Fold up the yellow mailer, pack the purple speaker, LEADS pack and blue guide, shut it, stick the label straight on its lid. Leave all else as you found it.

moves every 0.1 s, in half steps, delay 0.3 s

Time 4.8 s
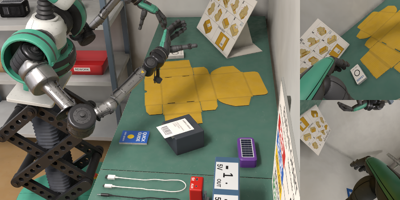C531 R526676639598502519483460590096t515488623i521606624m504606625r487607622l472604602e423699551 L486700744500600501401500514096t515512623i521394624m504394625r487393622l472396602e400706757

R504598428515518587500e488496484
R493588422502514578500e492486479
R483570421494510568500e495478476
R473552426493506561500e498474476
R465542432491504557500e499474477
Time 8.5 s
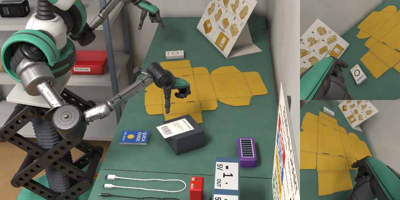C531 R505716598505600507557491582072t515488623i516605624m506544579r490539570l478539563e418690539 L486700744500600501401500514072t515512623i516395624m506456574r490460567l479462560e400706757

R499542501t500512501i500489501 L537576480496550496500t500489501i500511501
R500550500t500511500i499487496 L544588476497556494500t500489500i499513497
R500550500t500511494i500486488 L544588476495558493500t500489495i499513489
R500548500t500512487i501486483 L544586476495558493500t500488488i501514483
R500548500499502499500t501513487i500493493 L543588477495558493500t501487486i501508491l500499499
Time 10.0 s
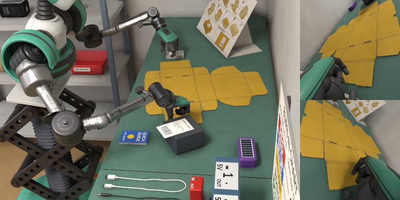C531 R505736598505600507557492582025t515519609i516574608m506544573r490540565l479539559e414697541 L504736733505600493442509581025t516481609i516426609m506456573r490460565l478461559e410708753

R496542502501498501500 L494536489
R499526501 L497524494501500499500
R500514500 L500516500
R500512500 L500512500
L500508500
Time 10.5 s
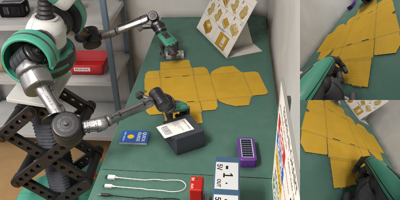C531 R504742599505600507556492582031t516516607i516579608m506544574r490540566l478539560e414699542 L503741732505600493442509581030t516484607i516422607m506457574r490460566l478461560e409710752

R500512500
hold
Rt501499500
hold
L501502499
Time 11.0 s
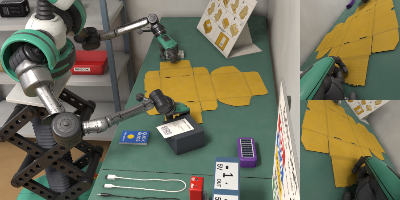C531 R504743598505600507556492582030t516516607i516579608m506544574r490540566l478539560e414699542 L503743732505600493442509581030t516484607i516422607m506457574r490460566l478461560e408711751

L500506500
L500508500
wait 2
R514508508 L518506495
R529504513 L532504489
R539504514 L541504488
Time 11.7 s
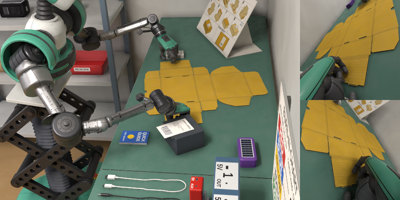C531 R504743598505600507556492582030t516516607i516579608m506544574r490540566l478539560e414699542 L503744732506600493442509581029t516484607i516422607m506457574r490460566l478461560e408711751

R536506511t499499500 L535504491
R524506509 L525504493
R513506509 L512504492t500501500
R507506507 L508504491
R506506508t499500500 L507504493
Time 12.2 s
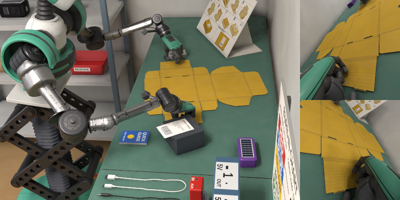C531 R511743601504600507556492582031t517515607i516579608m506544574r490540566l478539560e420699547 L510744730505600494443508581030t516484607i516422607m506457574r490460566l478461560e415710750

L505506494
hold
Rt499501500 Lt499500500
hold
hold
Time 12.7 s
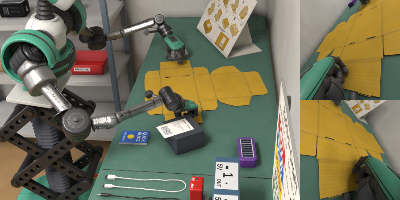C531 R512743602505600507556492582032t516515607i516579608m506544574r490540566l478539560e421699548 L511744728506600494443508581031t516485607i516422607m506457574r490460566l478461560e416710749

hold
R500506503 L503506497
R502506504 L501506496
R500506506 L501506496
Rt501501500 L501506496
R500506506
L501506496
Lt501499500
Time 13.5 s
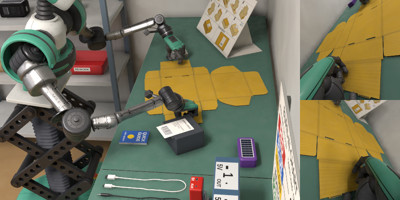C531 R512743603505600507556492582031t514515607i516579608m506544574r490540566l478539560e421699548 L511744728506600494443508581031t515485607i516422607m506457574r490460566l478461560e416710749

Rt502501500
hold
R502504504t503501499 Lt502498500
R501504501 L501504499
R501500501506500497500t503501499 L501500499494500497500
R500492503511500494500 L500492497488500495500
R499482504515500489500 L500484494484500491500t501498499
R497474506516500488500 L500476494484500488500
R498468509519500488500 L500470492482500487500
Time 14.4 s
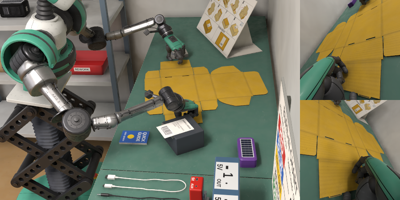C531 R513743602506599509556490582031t516516607i516579608m506544574r490540566l478539560e420700548 L511743728506599492443510581031t516485608i516422607m506457574r490460566l478461560e415710749

R498466511518500489500 L497468489481500488500t503498498
R498464517517500491500 L496466483483500489500
R497464524512500492500e493498493 L499466477488500492500t504498499
R497464530511500494500t503502499 L500466470491500495500t505498499
R499466537508500497500 L500468462493500496500
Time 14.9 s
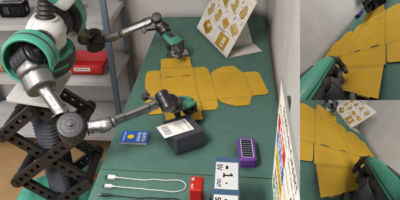C531 R513736603515596522554473580031t515515607i516579608m506544574r490540566l478539560e416701546 L512736727516596478445527579030t514485607i516422607m506457574r490460566l478461560e413713747

R489474539507504498500t504502499 L504476463493502499500t505498499
R470486532503512500500 L513490468494510500500
R454498526501518501500t505500500 L520500475497516500500t505500500
R448498521500520500500t503498500 L523502481499518499500t501501500
R448492515501520499500t499498501 L521490486499518499500t498502501
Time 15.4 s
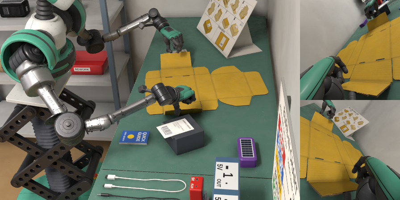C531 R511727609520594528554466577029t514518606i516579608m506544574r490540566l478539560e414700544 L512727721520594473447534578028t516483606i516422607m506457574r490460566l478461560e415712747

R447492513501520499500t497498501 L519490488500518500500t497502501
R460492517501514499500 L512490484500514500500
R484488523503506497500 L505490477499508499500
R498494511501502501500 L501494487500502500500t499500500
R497502486495500506500 L505502515506500503500
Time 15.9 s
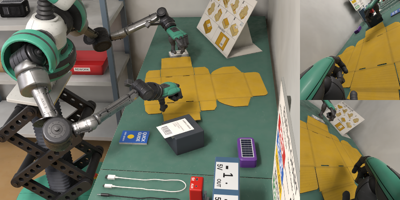C531 R499726614525594524566465566031t517515607i516579608m506544574r490540566l478539560e403701538 L517726716514594469460534585030t517484607i516422607m506457574r490460566l478461560e424709745

R494510462489500512500 L507508539513498507500
R492512452488500513500 L508510548516500506500
R492510452489500512500 L509510546516500506500
R492506452491500510500 L509504546512500505500
R508496464493500507500 L520496529509500505500
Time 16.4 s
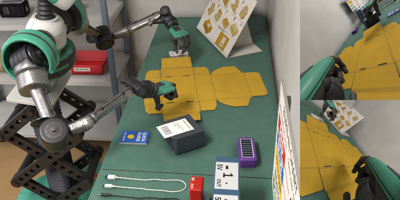C531 R497726613522595522568469566031t516515607i516579608m506544574r490540566l478539560e404700537 L518726717513595472461530587030t516484607i516422607m506457574r490460566l478461560e426707746

R535484486495500506500 L537484501506500503500
R560478506496500504500 L554480477506498503500
R569482514496500504500 L559484465506498503500
R567494518494500503500 L556496459506500503500
R565508524494500503500 L552508453504500501500
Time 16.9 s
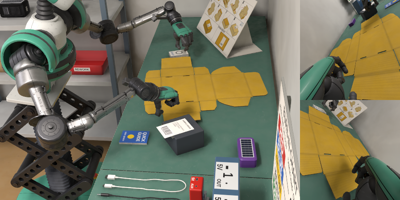C531 R500725603514598514570480568031t516515607i516579608m506544574r490540566l478539560e409697537 L524726725508598482461520590030t516484607i516422607m506457574r490460566l478461560e435700746

R565520530493500505500 L550522448507500501500
R567530534495500506500 L550532446507498501500
R567534537493500505500 L549536444509498502500
R567538537493500505500 L549538444507498504500
R551530530 L539528455506500503500
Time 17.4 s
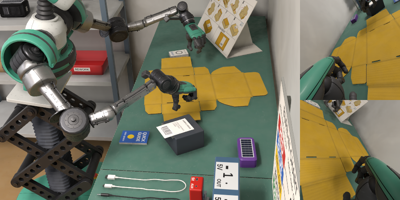C531 R517727609509599510571487569031t516515607i516579608m506544574r490540566l478539560e425697550 L537727713505599487460514591030t516484607i516422607m506457574r490460566l478461560e448695736

R527516514 L520516475503500500500
R506504503499502499500
hold
hold
hold
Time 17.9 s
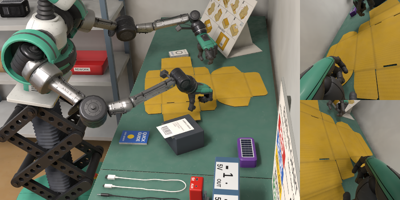C531 R529734615506600506571491570031t516515607i516579608m506544574r490540566l478539560e434695561 L546734703503600492460508591030t516484607i516422607m506457574r490460566l478461560e455691727

L500500500
R514500505500494500500 L496498507500496500500
R537500515500486500500 L491498522500486500500
R555502523501480499500 L488504530500480500500
R555510526501480499500 L488512530500478500500
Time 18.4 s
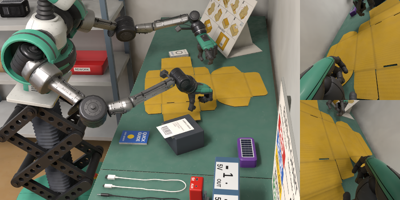C531 R529734615506600506571491570031t516515607i516579608m506544574r490540566l478539560e434695561 L546734703504600492459509591030t516484607i516422607m506457574r490460566l478461560e454691727

R543524521499484499500 L491526522500484500500
R530538514499490499500 L493540513500488500500
R516544509 L496546504
R506538508501498499500 L497540497
R502524510 L500524492
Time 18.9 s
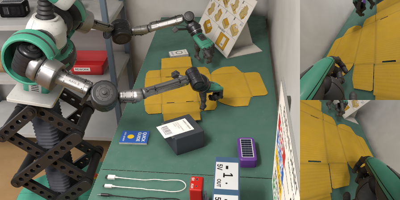C531 R540737620505600507560491580031t516515607i516579608m506544574r490540566l478539560e445687579 L544738709505600493446509584030t516484607i516422607m506457574r490460566l478461560e448698732

R502510513 L500510489
R501506514 L499510483
R501506517t501500500 L502510480
R501506514 L501510482t502501500
L500510489
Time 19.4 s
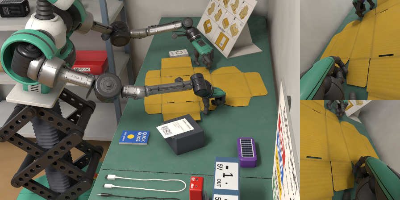C531 R542743623506600508559490580031t515515607i516579608m506544574r490540566l478539560e446686584 L543743708505600493445509583030t514484607i516422607m506457574r490460566l478461560e447699731

R502506504
Lt503501500
R500506503500500500500
Lt504501500
Rt502501499
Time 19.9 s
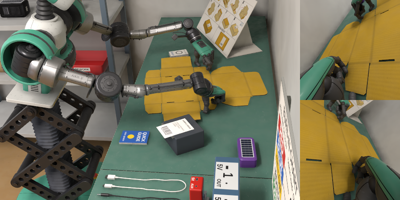C531 R542743624506600507559491580031t515515607i516579608m506544574r490540566l478539560e447686585 L544743706505600493445509583030t514484607i516422607m506457574r490460566l478461560e448700731

hold
R502500504507500495500 L498502496493500496500t504501500
R500490506514500491500 L498490493486500492500
R498476509521500486500 L498474490480500487500
R498460511525500485500 L498460487477500484500t504500500
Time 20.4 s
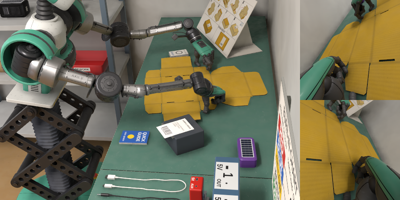C531 R542743624506600507559491581031t515516607i516579608m506544574r490540566l478539560e446686585 L544743706505600493445509583030t515484607i516422607m506457574r490460566l478461560e448700731

R497450519523500483500t503501499 L495452482477500484500t504498499
R497448527521500486500t504502499e483516477 L496450475478500488500
R496454537518500489500 L497456465481500491500t505497498
R496464543515500492500t505502499 L498466458486500492500t505497499
R498476544512500492500t505502499 L498478455487500493500t505497499
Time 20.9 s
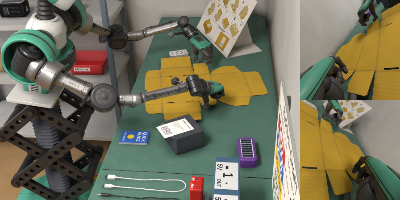C531 R542735626518596523556471578032t514514607i516579608m506544574r490540566l478539560e442693577 L544735705517596477447528580033t515487608i516422607m506457574r490460566l478461560e443703733

R499484543511502494500 L501486455488500495500
R495492541510504495500t505499500 L501494452488502495500
R487496537510506495500 L499498448490506496500t503502500
R477502531511510494500t504496501 L498504441488512495500t501503501
R473504524512516492500t503495501 L496506436487516493500t500505501
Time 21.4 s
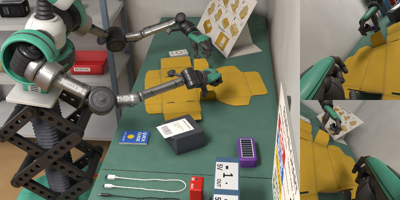C531 R542725635525591532554459574028t516519606i516579608m506544574r490540566l478539560e440695575 L543725696523592467449540576027t518481606i516422607m506457574r490460566l478461560e442706732

R470500521514518488500 L492506432484518491500t499506501
R470498521515518487500t499498500 L487498434483518489500
R474506525516514485500 L485506443483514489500t499502500
R487510529515508487500t498499500 L488512454481508491500t499501500
R497516530514504488500t498500500 L491518465483502492500t498501500
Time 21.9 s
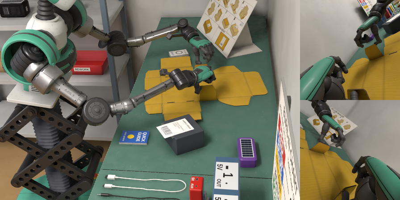C531 R536724642537585538559447562032t519515607i516579608m506544574r490540566l478539560e431705571 L542724679523585453463552576031t518485607i516422607m506457574r490460566l478461560e443709724

R502512524509502490500t498501500 L496512475487500493500
R500484503500500500500t498501500 L498484496500500500500t498500500
R498450479491500510500 L504450520513500507500
R489442465485500516500 L500444535522500509500t499499499
R479460461484500518500 L493460540522500509500
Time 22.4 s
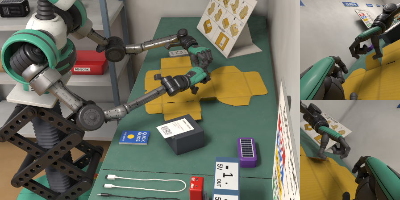C531 R535727648546578544556437554032t517515607i516579608m506544574r490540566l478539560e427711574 L540727670526578443468563571032t516486608i516422607m506457574r490460566l478461560e440713719

R474470463482500516500 L489470541520500510500t501499500
R476474467484500515500 L489472539519500509500
R486482479491500510500 L494480524512500505500
R494494492
L500500500
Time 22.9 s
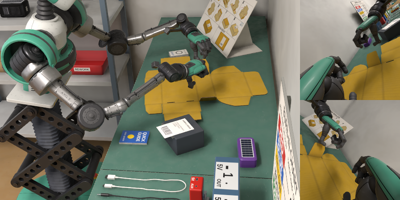C531 R530715638534589532564454561031t516515607i516579608m506544574r490540566l478539560e430705566 L539716681519589458464546581031t516485607i516422607m506457574r490460566l478461560e444706727

L500500500
hold
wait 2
R499498501
hold
R499498501
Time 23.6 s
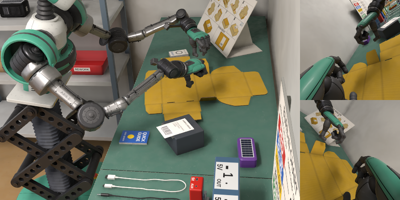C531 R529715637532590531565456562031t516515607i516579608m506544574r490540566l478539560e430704565 L538715682518590460463544582031t516485607i516422607m506457574r490460566l478461560e444705728

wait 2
R536512476493488505500 L517504532504490504500
R570524453488480510500 L532510562507482504500
R587532444485476513500 L541516576509478505500
R572538457486480512500 L535526565509480505500
R550548475488484508500 L524530544507484504500
R529558492489490506500 L514538526507490504500
R513560507 L506540505506494503500
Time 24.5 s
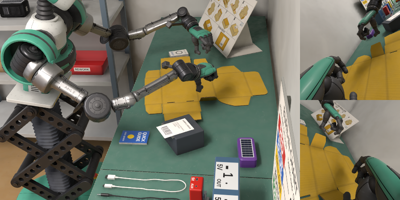C531 R540719630523593528560464572031t516515607i516579608m506544574r490540566l478539560e439695570 L544717692519592465455540580031t516485607i516422607m506457574r490460566l478461560e445702730

R505554515494500503500 L504538493504498501500
R501536520 L499530483504500501500
R501512525 L499514475500500500500
R501486528503502497500 L498496463490500493500
R499468534508500494500 L498486455480500487500
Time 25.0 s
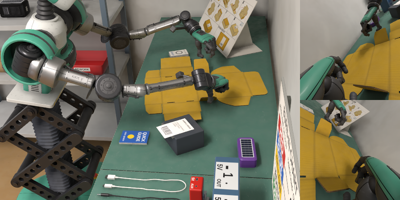C531 R547734629515596523555473579031t516515607i516579608m506544574r490540566l478539560e447686585 L548727697519594472447534578031t516485607i516422607m506457574r490460566l478461560e446702730

R497462538512500490500 L497486453475500483500
R497466541515500489500 L494492456477500484500
R491478530512504492500 L493494475485502489500
R482486516507506495500 L493494490494506495500
R478494507503508497500 L492494500499508499500
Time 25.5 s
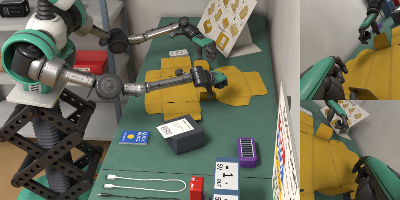C531 R547729638520594528554466577031t516515607i516579608m506544574r490540566l478539560e445689585 L547726687527588460451548573031t516485607i516422607m506457574r490460566l478461560e442708725

R479496505501506499500t501501499e483522471 L492496500499506499500
R482498505501506499500 L493498502500506500500
R482498505503506500500 L492498500500506500500
R482500505503506500500 L492498500500506500500
R482498502 L492500500500506500500
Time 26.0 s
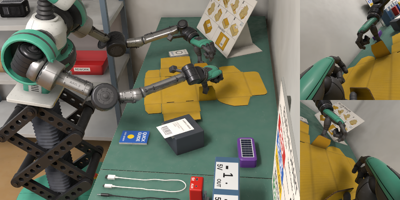C531 R544726641524592531556461573031t515515607i516579608m506544574r490540566l478539560e442695580 L546725685528585455455553572031t516485607i516422607m506457574r490460566l478461560e442709725

R487498502500502500500t500499500
L499498501
hold
hold
hold
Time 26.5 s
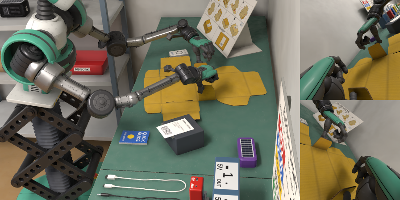C531 R540726642526592531559460570030t516516607i516579608m506544574r490540566l478539560e438699576 L544725685526585454459553574031t516485607i516422607m506457574r490460566l478461560e442708726

R505496513507496493500 L496502496499496499500
R510496528514492488500 L494502492496490499500
R510496536518490487500 L492504488494488497500
R510496536518490487500 L492502488496490496500
R506502535518492487500 L494504483494494495500t500499499
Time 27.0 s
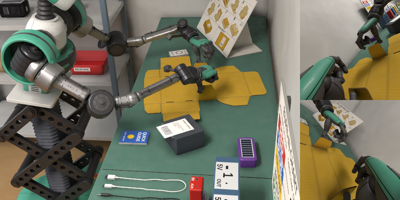C531 R540725643527591532558458570031t516515607i516579608m506544574r490540566l478539560e438699577 L544725685526585454458553574031t516485607i516422607m506457574r490460566l478461560e442709726

R502508537516496488500 L496506478490496493500
R499514534515500489500 L498510476490498493500
R497514527514502491500 L498512479490500493500t499500500
R499510516508502494500
R499504501501500499500 L500502500500500500500
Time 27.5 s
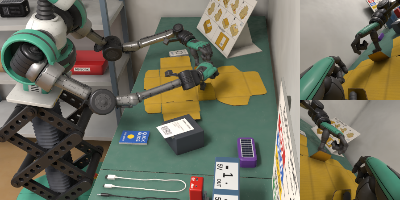C531 R542725653534580548547441565031t516515607i516579608m506544574r490540566l478539560e438702586 L542726680533580450455560566030t516484607i516422607m506457574r490460566l478461560e436715723

R502494474486500506500 L501494525513500507500t500501500
R502490450471500514500t500502500i500497500 L502492548526500513500t500498499i500503500
R501494443461500516500t500505500i500495500 L502496554537500515500t501495499i500505500
R500504453457500515500 L500506544543500512500
R499514466455500510500t501504500i501495500 L500514533546500509500t501496500i500505500
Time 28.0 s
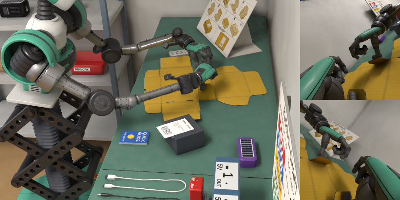C531 R542727655536579550546439564031t516516607i516579608m506544574r490540566l478539560e437703587 L542727680534580450456560566030t515484607i516422607m506457574r490460566l478461560e436715723

R500516473454500509500t501503500i501495500 L500518527547502508500t501497500i501504500
R499522477452498508500 L500520524547502508500
R501520479452498508500t500502500i500498500 L500522524547502505500i500502500
R499522477452500508500 L500522524547500505500t500499500
R499520477456500506500t500502499i500497500 L499522521544500505500t500501500i500501500
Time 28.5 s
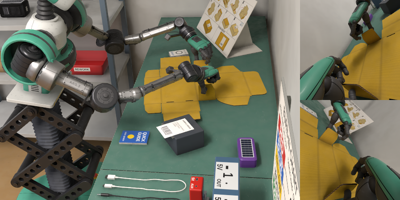C531 R542729642527595517551471581022t516521607i517572608m506544574r490540566l478539560e442694580 L543730691525595482451528583021t516479606i517429608m506457574r490460566l478461560e440707731

R498514487472500504500t501503499i501495500 L499514513528500504500t500497499i501505498m500500498r500499498l501500499
R500506494t501504500 L499510504t501496500i501505500m500499500r500499500l501500500
R500502500t501504500i501495500 Lm500500501
R500500500i500495500 L499500499t500497501i500504501m500500501r500500501
Rt500503500i500495500 Lt500497500i500504500
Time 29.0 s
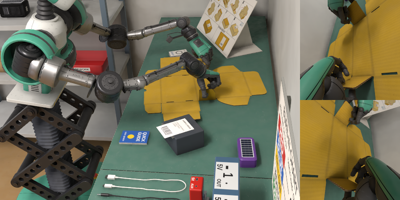C531 R542735636521596482551505586016t517524606i517567608m506544574r490540566l478539560e447686585 L543734698522596517452495587018t517477606i517432607m506457574r490460566l478461559e444703732

Rt499498500i500495500 Lt500497500i500505500
Ri501495500 L500500500t500497500i500505500
Rt500498500i501495500 Lt500496500i500505500
Ri500495500 Lt500501500i501505500
Ri500495500 Lt500502500i500505500
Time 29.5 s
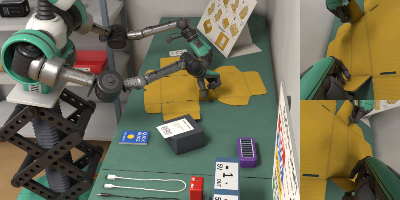C531 R542735636521596482551505586009t517528607i518560608m506544574r490540567l478539560e447686585 L542735698521596518452494587009t517471606i518438608m506457574r490460566l479461560e444703732

Rt500501500i500499500 Li500505500
Rt500504499i500497498m500500499r500500499l500500499 Li500505500
Rt501507498i501495497m500500497r500500497l501500497 Lt501496498i501502498m500500499r500500499l500500499
Rt500502500i500497500m500500501r500500499l501500500 Lt501491497i501504496m500500497r500500497l500500497
Rt500502499i500499500m500500501l501500500 Lt501489496i501507495
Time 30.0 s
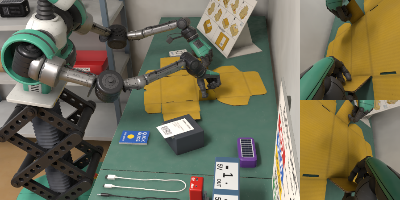C531 R542735636521596482551505586008t517526607i519554608m506544574r490540567l478539560e447686585 L543735698521596518452494587006t517472607i519446608m506457574r490460566l479461560e444703732

Rt500504497i501496497m500500499r500500498l500501499 L500500500501500501500i501507496m500500497r500500497
Rt501507496i501494496m500500497r500500497l500500497 L500500500t501491496i502509496m500500497r500500497l501499498
R497498497500502500500t501505497i501495497m500500497e502496491 L503498497500502500500m500500497l501499498
R493494493500504500500t501505497i501494497m500500497r500500497l501500498 L504496493500504500500t501492495m500500497r500500497l501499498
R489494485499510501500t501505496i502492495m500500497r500500497l501501498 L509496487500508500500m500500497l500500498
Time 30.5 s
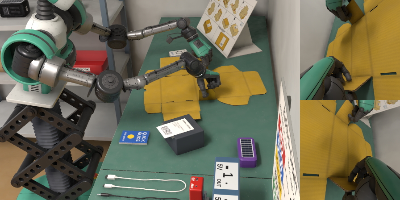C531 R541735636521596482551505586002t517530606i519552607m506543573r490541564l479540558e447686585 L542735698521596518452494588001t517468607i519446607m506456571r490459563l479461557e444703732

R485496478499516501500t501505496m500500497l501501498 L513496477500514500500
R481498474500518500500m500500497r500500497l500500498 L517498472500516500500m500500497r500499497l500500498
R476500473500518500500t500503497i500492496m500500497l500500498 L516498471500518500500
R475500474500518500500t500501498i499494497m500500497r500501497l500500498 L516498471500518500500
R475498474499520501500i499495498m500500497l500501498 L516500471500518500500t501493495m500499498r500499498l500499499
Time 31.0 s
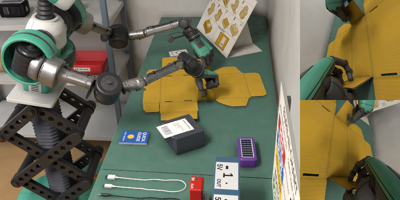C531 R539734633519596480556506583000t518533606i521553607m506543568r490541560l479540555e446687581 L544734695522596517457494590000t518466607i523448607m506456567r490459560l479460554e446701730

R479502478499518501500t501499498i500496498 L515502475500514500500
R485504484500512500500i501497499m500501498r499501499l500501499 L509506481500510500500
R491506492500506500500m500501499r499502499 L505508488500506500500
Ri500498500 Li498506497r499499499l500500499
R500502500 L500506497
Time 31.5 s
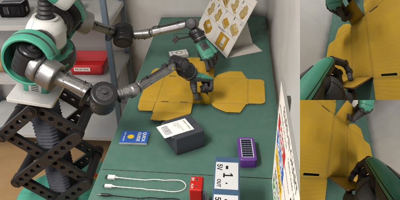C531 R533734627516596477569506572002t517531607i519552606m507544564r490541557l479541551e441691571 L548734687524596513472494596000t518466607i523448607m506455563r490458556l478459552e453697723

L500506500500500500500
R501500499t500503498i500498500
Ri501497499
Lt502494496i499505498
Rt500501499i500499500 L501504499t501498499i500502500
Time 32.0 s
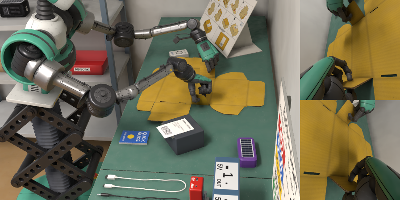C531 R532735626516596477570505571003t517530607i519552606m507545563r490543556l478541551e441692571 L549734686525596512475494597000t517466606i522448606m506455563r490457556l478459551e453697722

R500498500t500499500i499500500 Lt500501500i501500500
Rt500498500i499501500 L501502499t500502500i500499500
R501496499t501497501i500502500 Lt500502500i500498500
Rt500496501i499503500 L499500499t500503500i500497500
R499492499t500494499i499508500m500500502r500499501l500499501 L499492499t500506501i500492501m500500502r500501502l500501501
